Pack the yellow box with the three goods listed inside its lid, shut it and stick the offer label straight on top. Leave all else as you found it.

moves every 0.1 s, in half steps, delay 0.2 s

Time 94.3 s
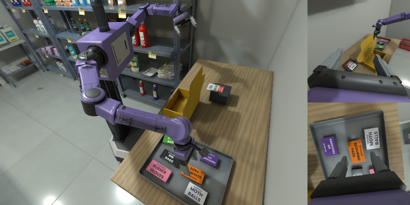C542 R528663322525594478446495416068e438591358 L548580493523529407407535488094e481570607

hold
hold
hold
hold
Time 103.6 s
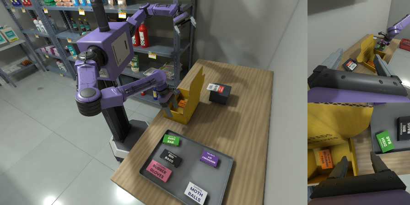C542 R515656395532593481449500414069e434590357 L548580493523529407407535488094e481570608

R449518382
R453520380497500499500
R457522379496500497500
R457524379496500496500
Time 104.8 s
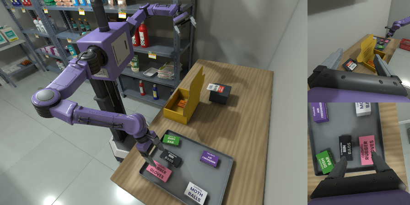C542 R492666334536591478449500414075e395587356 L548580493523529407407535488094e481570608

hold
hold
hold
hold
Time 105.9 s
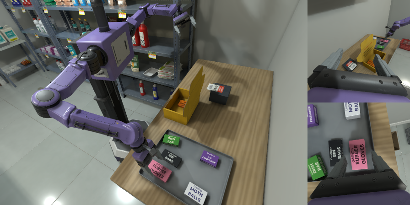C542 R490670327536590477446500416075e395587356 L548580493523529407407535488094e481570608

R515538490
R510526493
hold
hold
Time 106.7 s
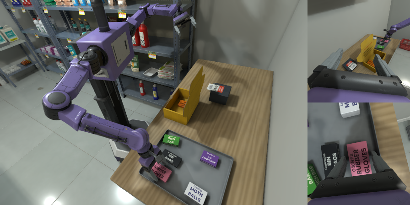C542 R494679325535590475443500418073e403589354 L548580493523529407407535488094e481570608

hold
R500500500500500500497
hold
R500500500500500500497
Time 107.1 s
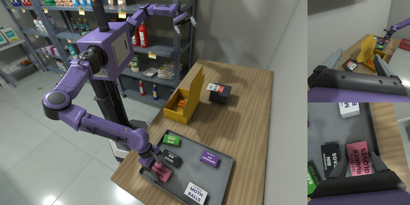C542 R494679325535590475443500418069e403589354 L548580493523529407407535488094e481570608

hold
R500498500500500500497
hold
R498498501500500500497
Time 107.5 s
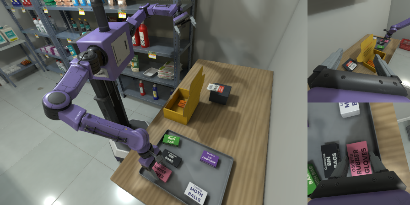C542 R494679325535590475443500418063e403589354 L548580493523529407407535488094e481570608

hold
R500500500500500500497
hold
hold
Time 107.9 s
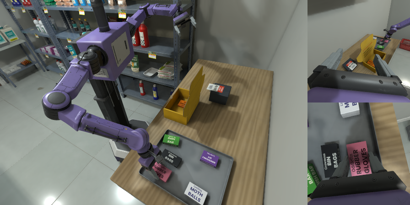C542 R494679325535590475443500418057e403589354 L548580493523529407407535488094e481570608

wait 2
R495478503
R493454508
R495428530
R502420553501500502500
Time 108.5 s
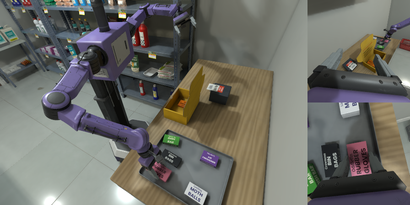C542 R494678325535590475443500418057e403589354 L548580493523529407407535488094e481570608

R514434585502498504500
R527454607503498505500
R536472621503498505500
R538478624504498504500
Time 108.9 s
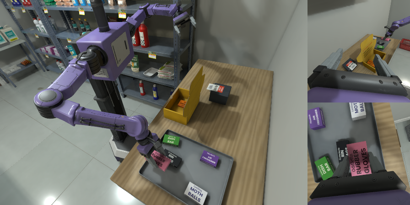C542 R494666333535591476443500418057e397587355 L548580493523529407407535488094e481570607

R538478624504498504500
R536478625504498504500e555506494
R536478625503498505500e565508496
R538478624503496505500e571510498
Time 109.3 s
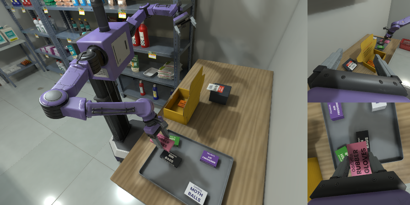C542 R501661356532592478444500417057e403587354 L548580493523529407407535488094e481570608

R541480625
R544482623
R549486623502498499500
R553488619501496497500
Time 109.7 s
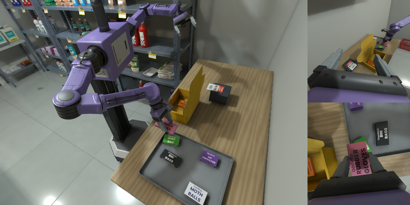C542 R508658378530593480446499416057e415589354 L548580493523529407407535488094e481570607

R559494618498496496500
R562496614497496495500
R565498611496496493500e610510545
R562500605495498491500e602516552
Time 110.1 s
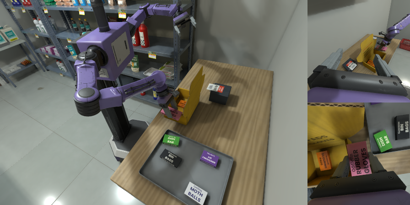C542 R517656398532593480447500415057e433589357 L548580493523529407407535488094e481570608

R551500588496498493500
R539500568497498495500
R523500537
hold
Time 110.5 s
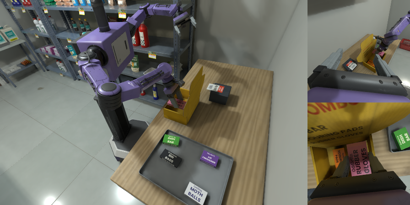C542 R527656415535591478448500414057e451591365 L548580493523529407407535488094e481570607

hold
hold
hold
hold
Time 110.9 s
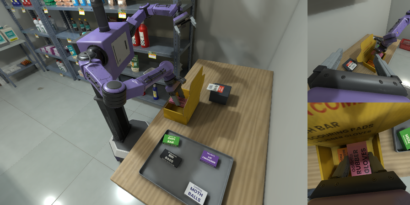C542 R529656418536591478449500414057e455592368 L548580493523529407407535488094e481570608

R498498501499500498500
hold
hold
R500500500
hold
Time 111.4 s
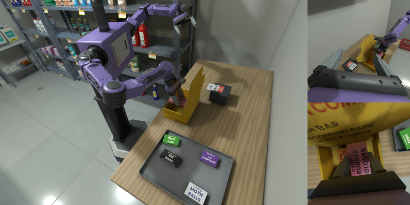C542 R529656418537590478449500414057e455592368 L548580493523529407407535488094e481570608

R502502499
R510518493
R520538486
R520568486
R513586491
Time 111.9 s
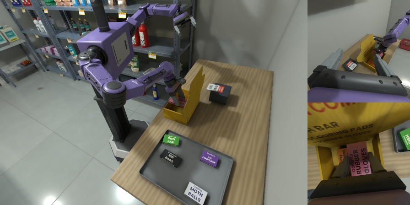C542 R530658418537590478449500414057e455592368 L548580493523529407407535488094e481570608

R504590496
R500580500
R500562500
R500546500500500500512
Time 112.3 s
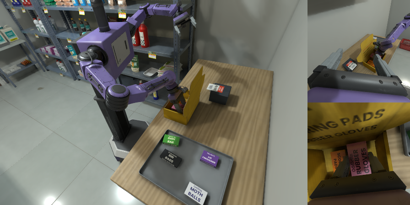C542 R533672416537590478449500414057e456598370 L548580493523529407407535488094e481570608

R500526500
hold
hold
hold
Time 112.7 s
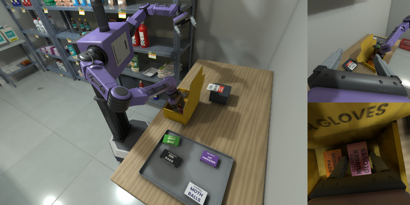C542 R533679416537590478449500414069e457602371 L548580493523529407407535488094e481570608

hold
R496476502
R493448504
R489410505
R482390505
R470390486502498504500
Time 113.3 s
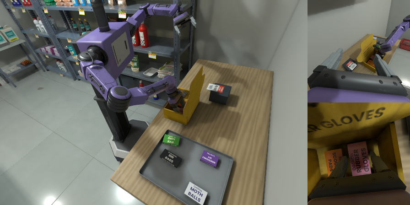C542 R532676417537590478449500414069e457601371 L548580493523529407407535488094e481570608

R458406461503494505500e442460455
R444442425504492507500e412476446
R434476401505490509500
R431502385505490509500
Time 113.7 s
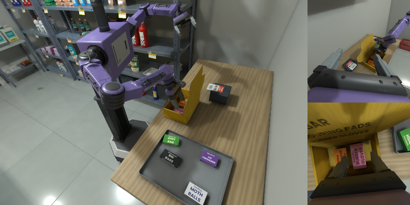C542 R528658415536591479450500414069e452592366 L548580493523529407407535488094e481570608

R433514381504488507500
R440526380502486504500
R447534381500484500497
R458544382497482495500
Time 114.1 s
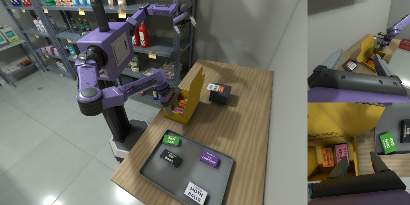C542 R517656397534593483455500411069e432590357 L548580493523529407407535488094e481570608

R466550387496480493500
R475548405495482491500
R484538428496486493500
R490522458
